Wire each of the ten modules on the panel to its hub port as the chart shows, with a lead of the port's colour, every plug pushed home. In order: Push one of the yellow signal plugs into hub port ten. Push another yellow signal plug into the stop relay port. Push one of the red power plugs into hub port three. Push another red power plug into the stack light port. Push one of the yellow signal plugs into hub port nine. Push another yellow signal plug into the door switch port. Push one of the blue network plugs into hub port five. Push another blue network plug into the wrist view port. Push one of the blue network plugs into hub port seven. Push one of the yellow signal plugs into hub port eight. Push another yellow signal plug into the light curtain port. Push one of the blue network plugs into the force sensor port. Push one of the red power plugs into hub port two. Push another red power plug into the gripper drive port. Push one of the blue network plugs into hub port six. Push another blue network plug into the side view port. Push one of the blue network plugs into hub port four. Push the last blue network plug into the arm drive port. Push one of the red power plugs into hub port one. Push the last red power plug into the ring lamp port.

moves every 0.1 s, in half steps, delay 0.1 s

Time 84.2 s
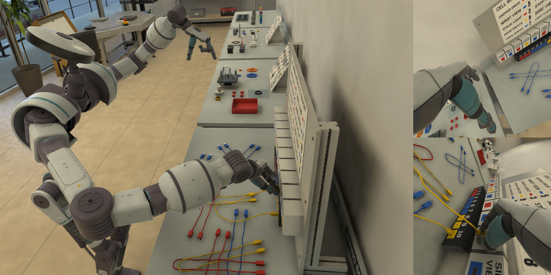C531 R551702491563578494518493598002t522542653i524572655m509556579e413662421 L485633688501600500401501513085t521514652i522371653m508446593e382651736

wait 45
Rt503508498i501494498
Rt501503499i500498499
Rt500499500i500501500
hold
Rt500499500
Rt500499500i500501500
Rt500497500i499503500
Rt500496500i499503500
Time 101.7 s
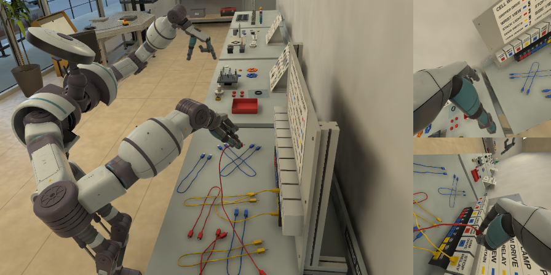C531 R518659505564577497512494599000t523543653i526572654m509556579e400647410 L485633688501600500401501513085t521514652i522371653m508446593e382651736

hold
hold
hold
hold
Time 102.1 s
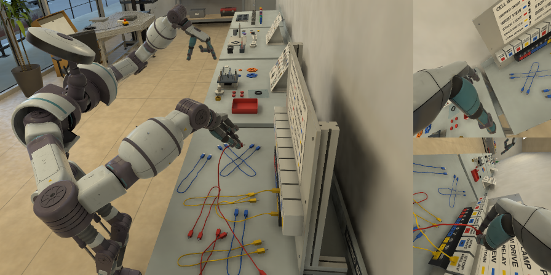C531 R518659505564577497512494599000t523543653i526572654m509556579e400647410 L485633688501600500401501513085t521514652i522371653m508446593e382651736

hold
hold
hold
hold
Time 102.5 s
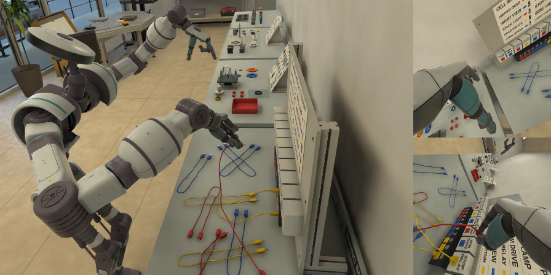C531 R518659505564577497512494599000t523543653i526572654m509556579e400647410 L485633688501600500401501513085t521514652i522371653m508446593e382651736

hold
R502506510
R505514522
R512528542t505521493e524506515
